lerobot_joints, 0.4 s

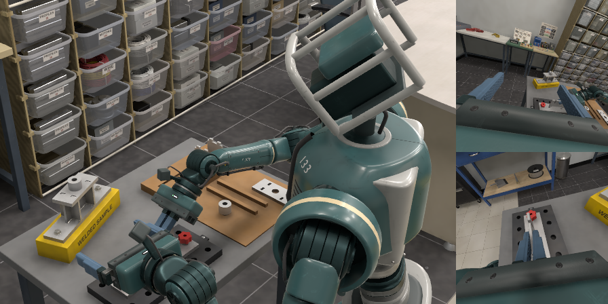R joints 39 34 -54 108 -116 51 -15, 471 -2 100, 31 74 -60, 92 -38 0, 5. L joints 7 34 43 139 -100 81 -5, 395 318 363, 87 -46 -18, -46 -89 3, 110. Torso joints 419. Base. Camera -78 1122 1124, 27 -80 -54, -95 -31 0
{"right_j1.pos": 39.2, "right_j2.pos": 34.2, "right_j3.pos": -53.6, "right_j4.pos": 107.5, "right_j5.pos": -115.6, "right_j6.pos": 50.7, "right_j7.pos": -15.4, "right_grip.pos": 5, "left_j1.pos": 7.5, "left_j2.pos": 33.9, "left_j3.pos": 43.4, "left_j4.pos": 139.4, "left_j5.pos": -99.8, "left_j6.pos": 80.8, "left_j7.pos": -5.2, "left_grip.pos": 100, "t1.pos": 418.7, "forward.pos": 0.0, "left.pos": 0.0, "turn_left.pos": 0.0}

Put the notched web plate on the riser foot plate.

{"right_j1.pos": 38.5, "right_j2.pos": 34.2, "right_j3.pos": -53.8, "right_j4.pos": 106.6, "right_j5.pos": -115.5, "right_j6.pos": 49.7, "right_j7.pos": -16.6, "right_grip.pos": 0, "left_j1.pos": 7.5, "left_j2.pos": 33.9, "left_j3.pos": 43.5, "left_j4.pos": 139.5, "left_j5.pos": -99.8, "left_j6.pos": 80.8, "left_j7.pos": -5.2, "left_grip.pos": 100, "t1.pos": 418.7, "forward.pos": -0.1, "left.pos": -0.2, "turn_left.pos": 0.0}
